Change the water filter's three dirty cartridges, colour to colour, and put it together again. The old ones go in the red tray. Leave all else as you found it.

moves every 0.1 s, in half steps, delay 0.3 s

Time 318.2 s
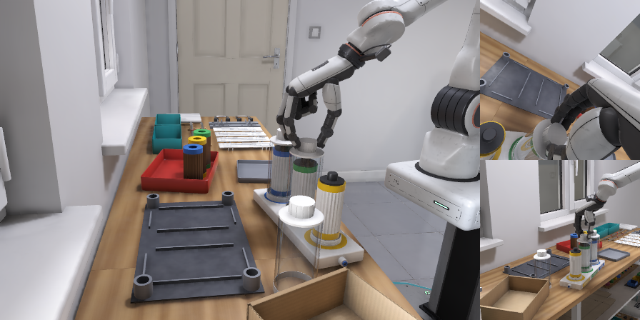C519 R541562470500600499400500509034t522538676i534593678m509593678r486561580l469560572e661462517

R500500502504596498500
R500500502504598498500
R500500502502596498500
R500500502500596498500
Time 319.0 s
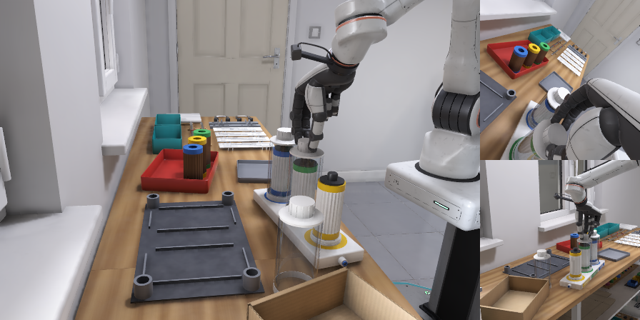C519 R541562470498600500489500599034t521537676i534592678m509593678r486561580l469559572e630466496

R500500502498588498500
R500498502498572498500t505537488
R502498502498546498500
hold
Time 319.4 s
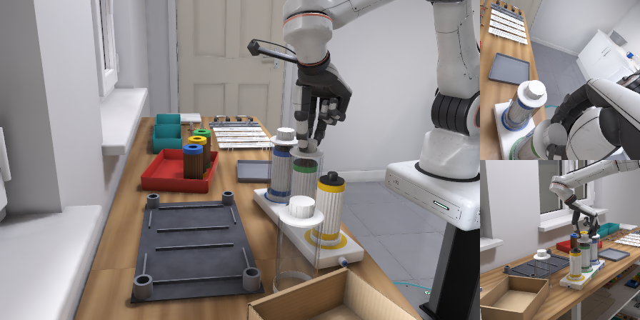C519 R541562470499600501558500582034t520537676i534592678m509593678r486561580l469559572e614473490

hold
Rt506533489i497483495m499485494
Rt502515497i499492498m500493498
Rt499500500i500501500m501500500
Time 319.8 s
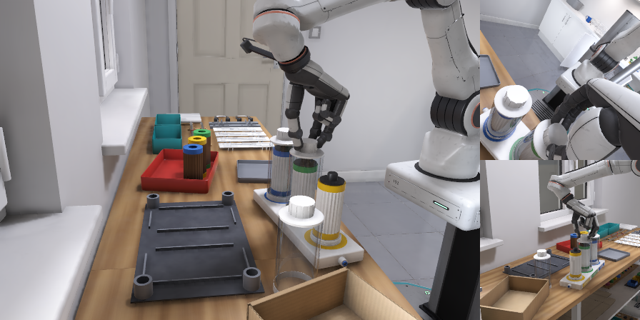C519 R541562470499600501583500556034t520538676i534592678m509593678r486561580l469559572e608476491

R502498502500498500500t499499500m500501500
R500498502500496500500t499499500i500502500m500502500
R500498500500492500500t500499500i500502500m500502500
R502498500500470500500t500497500i500503500m500504500
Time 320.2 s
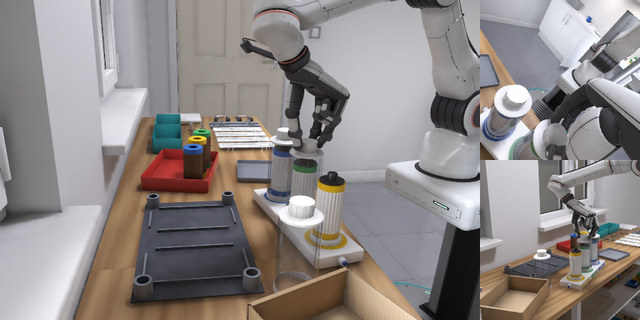C519 R541562470500600500583500556036t521536677i535593678m509594678r486561580l469559572e608476491

R502498502500444500500t500492500i499509500m500510500r500497504l501498505
R502498504500418500500t501493500i499509500r500496506l500498505
R502498502500402500500t501496500m500505500r500498509l501497508
R502498502500396500500r500499505l500499505
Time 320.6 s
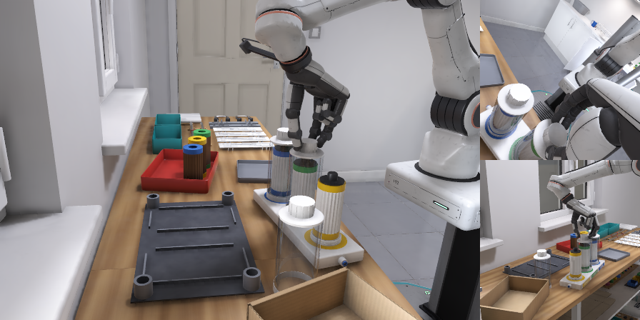C519 R541562470500600500576500565041t520534677i535596678m509597678r486561580l469559572e609475490

R502496502500396500500l500500504
R502496502500396500500r500500503l501500502
R502498502500394502500r500500503l501500502
R502498504498396502500r500500503l501500502
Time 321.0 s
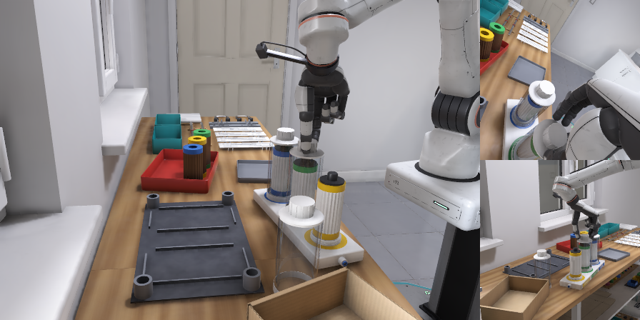C519 R541562470500600500518500598056t521528677i534605678m509605678r486558588l469556580e622469492

R502498502498396502500r500500503l500500502
R502496502498398502500l500499502
R502498502498404502500
R502496504498420502500
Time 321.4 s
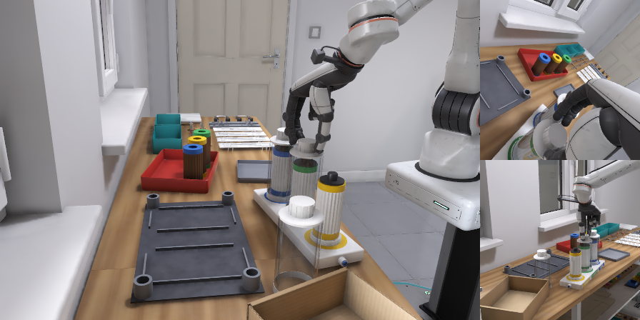C519 R541563470501600500443501582057t521527677i534605678m509605678r486557592l470556583e641462504

R502498502498438502500l501500500
R500498502496450502500
R500498502496452500500
R500496502496456500500
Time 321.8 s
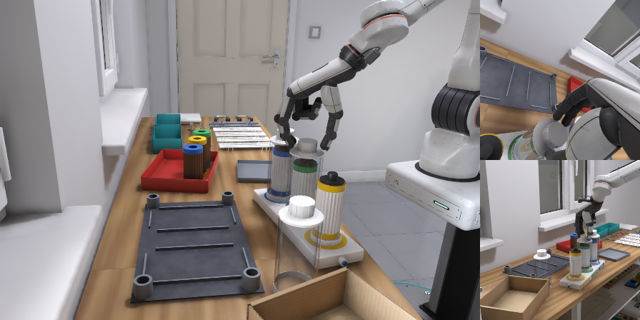C519 R541562470501600501403501525057t521528677i534605678m509605678r486557594l469555585e657462516

R500498502498462502500
R498498502498464502500
R500498502498464500500
R498498502498464500500
